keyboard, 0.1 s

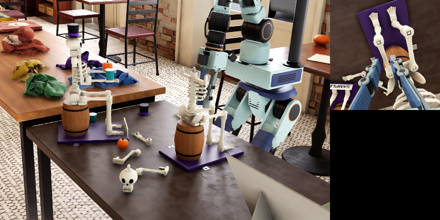R 162 549 1546, -13 98 -14, 56 -4 -82, 25. Base. Camera 741, 2 36 93, 100 -4 0

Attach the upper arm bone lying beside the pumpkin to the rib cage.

> a6 r13 w8 e4 z27
